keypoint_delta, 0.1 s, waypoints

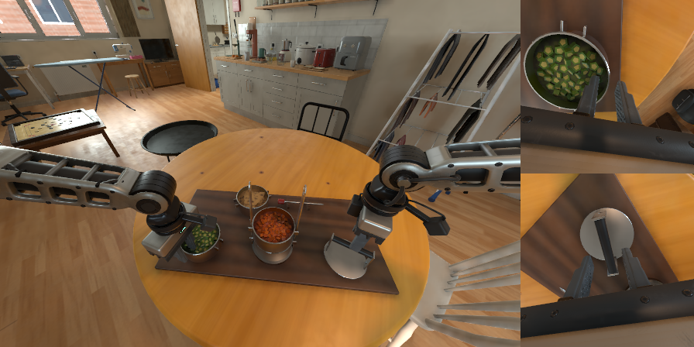R 231 381 224, 0 100 0, -51 0 -86, 41. L -183 424 213, 0 100 0, -35 0 -94, 24. Base. Camera 497, 0 63 77, 100 0 0

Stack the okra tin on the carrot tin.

R500500500499500501500500500 L499507500501500500501500500 B500500500
